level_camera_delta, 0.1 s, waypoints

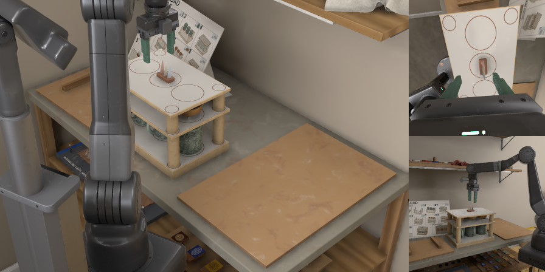R -123 831 1551, 0 100 0, 76 0 65, 73. Base. Camera 1142, 0 58 81, 100 -1 0

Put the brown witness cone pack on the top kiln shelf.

R454480459500499499537 B500499500
